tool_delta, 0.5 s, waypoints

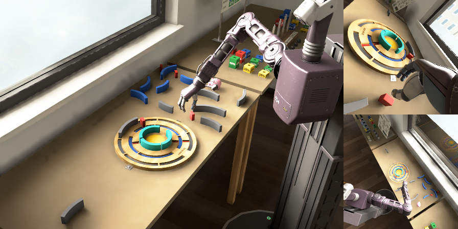R 106 975 1477, 0 100 0, -93 0 -36, 29, tips 12 19 104, 20 60 106, 5 60 105, -8 34 55, -18 33 50. Base. Camera 1847, 2 56 82, 100 -3 0

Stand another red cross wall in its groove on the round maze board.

R489474520500500500501t500499500i500500500m501500500r500500500l500500500 B500500500
